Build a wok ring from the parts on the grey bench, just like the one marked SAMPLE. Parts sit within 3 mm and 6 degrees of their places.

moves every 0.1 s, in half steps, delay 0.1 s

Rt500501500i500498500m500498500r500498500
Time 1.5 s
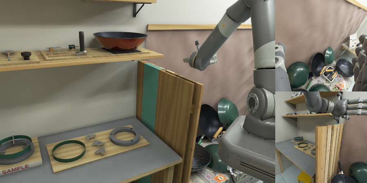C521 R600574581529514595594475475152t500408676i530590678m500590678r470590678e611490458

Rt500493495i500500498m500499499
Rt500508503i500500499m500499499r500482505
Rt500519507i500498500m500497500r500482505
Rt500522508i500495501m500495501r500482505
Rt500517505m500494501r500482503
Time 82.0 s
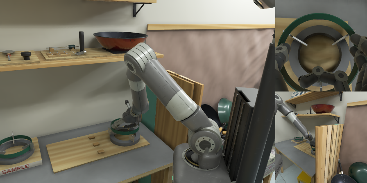C521 R488680556470577557588499548135t500419675i530571678m500578680r470475619e505552454

R502506501
R500510500
R502512501
R502512501
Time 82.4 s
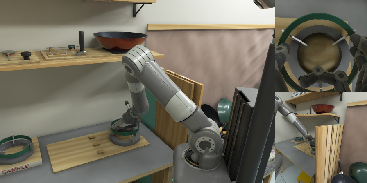C521 R488682557470576558588499548135t500419675i530571678m500578680r470475619e502554453

R500512500
R501516498
R501520498
R500522500
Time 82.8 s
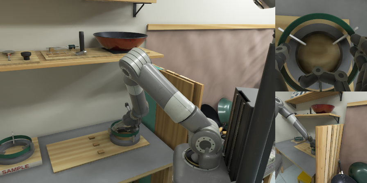C521 R489685557470576558588499548135t500419675i530571678m500578680r470475619e499557454

R500522500
R501516498e491514504
R501510498e495508504
Re498504503
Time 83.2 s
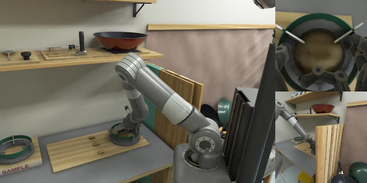C521 R489690557470576558588498548135t500419675i530571678m500578680r470475619e496561455

hold
hold
Rt500515500m500499499
Rt500518500m500497499
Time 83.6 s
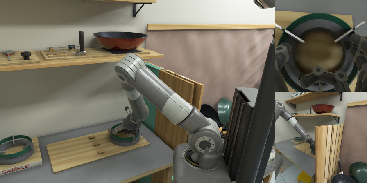C521 R489691557470576558588499548135t500419675i530571678m500578680r470475619e496562455

Rt500520500
R500502500t500510500
R500502500t500500501
Rt500495500
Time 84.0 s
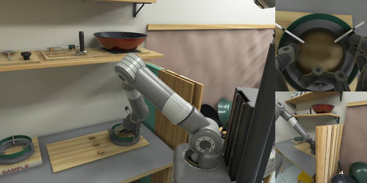C521 R489691557470576558588499548114t500437675i530571678m500575679r470475619e496562455

Rt500495500
hold
Rt500498500
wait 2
R500498500
R500496500
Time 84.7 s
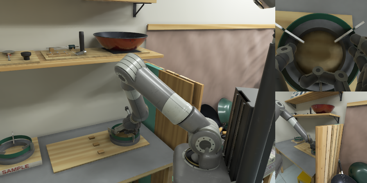C521 R489691557470576558588499548119t500432676i530571678m500575679r470475619e496562455

R500488500
R500476500
R502458497
R505444491
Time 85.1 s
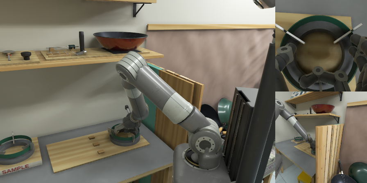C521 R489688557470576558588498548119t500432676i530571678m500575679r470475619e497559455

R510432483e562432476
R512424475e577426471
R517426466e582428462
R520434461e582436462
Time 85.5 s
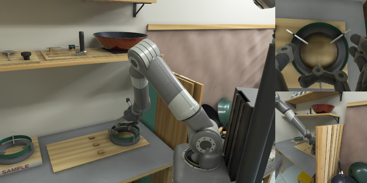C521 R491673553470576558588499548119t500432676i530571678m500575679r470475619e511545449

R516452465e569452468
R512468475e550468478
R507486488e528484488
R502496497e508496498
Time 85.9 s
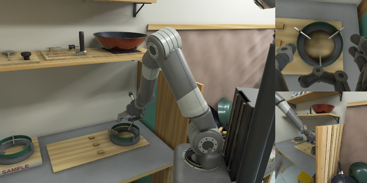C521 R495662546470576558588499548119t500432676i530571678m500575679r470475619e525534442

R500500500e502500501
hold
hold
hold
hold
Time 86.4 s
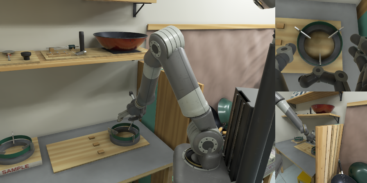C521 R495661545470576558588499548119t500432676i530571678m500575679r470475619e527534442

R499500502
hold
hold
hold
hold
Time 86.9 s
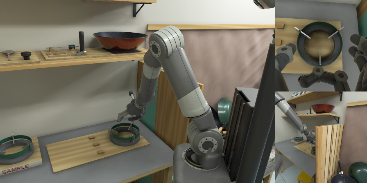C521 R495661545470576558588498548119t500432676i530571678m500575679r470475619e527534442

hold
hold
hold
hold
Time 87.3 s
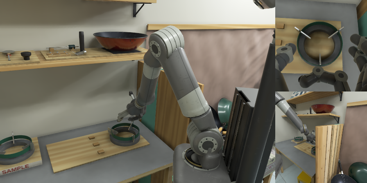C521 R495661545470576558588499548119t500432676i530571678m500575679r470475619e527534442

hold
hold
hold
hold
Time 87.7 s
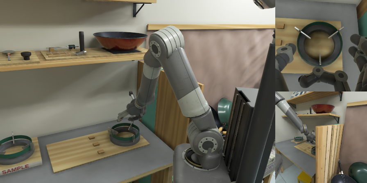C521 R495661545470576558588499548119t500432676i530571678m500575679r470475619e527534442

done
